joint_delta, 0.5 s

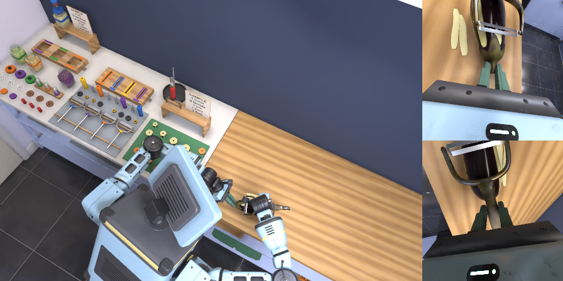R joints 136 60 -96 117 77 -86 116, 534 -307 119, 40 -12 -91, 80 53 28, 25. L joints 113 14 -95 96 -94 33 4, 477 -162 28, 6 -78 -62, -98 -17 11, 12. Torso joints 363. Base. Camera -57 -323 1612, 41 26 -87, 61 -79 5

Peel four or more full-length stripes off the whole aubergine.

R480529516411549534390475 L498502501500505500492496 B500500500
